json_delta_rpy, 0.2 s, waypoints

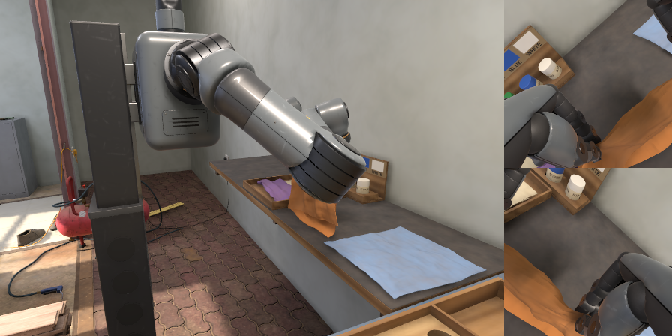R 461 -125 934, -29 0 -96, 95 9 -29, 0, tips 16 35 122, 24 48 124, 6 47 123, -14 43 56. L 462 48 933, -27 -1 -96, -96 9 27, 0, tips 17 -39 125, 24 -52 125, 6 -50 125, -14 -43 56. Base. Camera -77 -822 1218, 36 90 -25, 93 -38 -1

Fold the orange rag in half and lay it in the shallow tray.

{"right": {"position": {"x": 12.1, "y": 0.0, "z": -11.4}, "rotation": {"roll": -0.1, "pitch": 0.5, "yaw": 0.0}, "thumb": {"thumb_x": 5.1, "thumb_y": 31.2, "thumb_z": -14.1}, "index": {"index_x": -1.0, "index_y": -18.5, "index_z": -9.2}, "middle": {"middle_x": 0.0, "middle_y": -13.1, "middle_z": -8.4}, "ring": {"ring_x": 0.1, "ring_y": 0.0, "ring_z": -0.1}}, "left": {"position": {"x": 11.3, "y": 0.4, "z": -11.2}, "rotation": {"roll": -0.1, "pitch": 1.0, "yaw": 0.0}, "thumb": {"thumb_x": 3.0, "thumb_y": -25.3, "thumb_z": -9.9}, "index": {"index_x": -0.9, "index_y": 13.2, "index_z": -4.9}, "middle": {"middle_x": 0.0, "middle_y": 10.3, "middle_z": -5.8}, "ring": {"ring_x": 0.1, "ring_y": 0.0, "ring_z": -0.1}}}
